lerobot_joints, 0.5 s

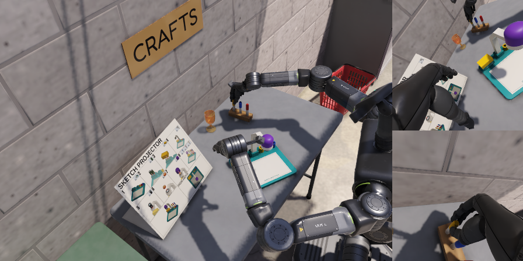R joints 101 39 -92 62 58 -68 86, 727 -361 98, 20 16 -97, 63 -78 0, 8, tips 15 33 124, 23 56 126, 6 56 125, -10 40 63, -20 38 55. L joints 104 41 -68 89 94 -78 -1, 564 142 242, 0 0 -100, -64 77 0, 96, tips 15 12 123, 21 -106 124, 4 -106 125, -13 -107 122, -28 -104 102. Torso joints 187. Base. Camera 239 937 1277, 35 -62 -70, -91 -40 -10
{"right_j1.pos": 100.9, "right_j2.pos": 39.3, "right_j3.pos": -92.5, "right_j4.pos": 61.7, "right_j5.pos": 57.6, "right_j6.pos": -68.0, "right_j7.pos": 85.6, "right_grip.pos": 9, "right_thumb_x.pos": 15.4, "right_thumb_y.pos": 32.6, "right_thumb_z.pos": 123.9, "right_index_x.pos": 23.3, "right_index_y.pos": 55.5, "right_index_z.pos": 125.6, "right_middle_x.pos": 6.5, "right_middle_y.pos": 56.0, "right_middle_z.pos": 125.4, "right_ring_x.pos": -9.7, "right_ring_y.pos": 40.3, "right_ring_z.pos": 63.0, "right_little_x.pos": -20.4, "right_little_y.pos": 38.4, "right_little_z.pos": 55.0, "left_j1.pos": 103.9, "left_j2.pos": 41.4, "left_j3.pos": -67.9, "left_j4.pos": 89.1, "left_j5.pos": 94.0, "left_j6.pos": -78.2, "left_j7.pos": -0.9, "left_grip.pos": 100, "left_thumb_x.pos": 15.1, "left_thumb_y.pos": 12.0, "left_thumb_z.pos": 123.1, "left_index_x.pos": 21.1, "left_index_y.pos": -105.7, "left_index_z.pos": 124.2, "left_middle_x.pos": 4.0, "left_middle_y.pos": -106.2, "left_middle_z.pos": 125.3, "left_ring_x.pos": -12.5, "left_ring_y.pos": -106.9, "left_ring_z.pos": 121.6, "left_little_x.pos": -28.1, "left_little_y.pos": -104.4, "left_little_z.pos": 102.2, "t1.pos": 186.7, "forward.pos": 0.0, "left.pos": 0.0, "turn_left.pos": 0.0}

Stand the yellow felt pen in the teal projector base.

{"right_j1.pos": 107.1, "right_j2.pos": 38.3, "right_j3.pos": -89.5, "right_j4.pos": 60.1, "right_j5.pos": 60.2, "right_j6.pos": -74.8, "right_j7.pos": 80.4, "right_grip.pos": 0, "right_thumb_x.pos": 16.3, "right_thumb_y.pos": 44.1, "right_thumb_z.pos": 120.3, "right_index_x.pos": 22.0, "right_index_y.pos": 48.6, "right_index_z.pos": 122.6, "right_middle_x.pos": 6.1, "right_middle_y.pos": 50.0, "right_middle_z.pos": 122.6, "right_ring_x.pos": -9.8, "right_ring_y.pos": 40.4, "right_ring_z.pos": 63.1, "right_little_x.pos": -19.9, "right_little_y.pos": 38.4, "right_little_z.pos": 54.7, "left_j1.pos": 103.9, "left_j2.pos": 41.4, "left_j3.pos": -67.9, "left_j4.pos": 89.1, "left_j5.pos": 94.0, "left_j6.pos": -78.2, "left_j7.pos": -0.9, "left_grip.pos": 100, "left_thumb_x.pos": 15.1, "left_thumb_y.pos": 12.0, "left_thumb_z.pos": 123.1, "left_index_x.pos": 21.1, "left_index_y.pos": -105.7, "left_index_z.pos": 124.2, "left_middle_x.pos": 4.0, "left_middle_y.pos": -106.2, "left_middle_z.pos": 125.3, "left_ring_x.pos": -12.5, "left_ring_y.pos": -106.9, "left_ring_z.pos": 121.6, "left_little_x.pos": -28.1, "left_little_y.pos": -104.4, "left_little_z.pos": 102.2, "t1.pos": 187.1, "forward.pos": 0.0, "left.pos": 0.0, "turn_left.pos": 0.0}
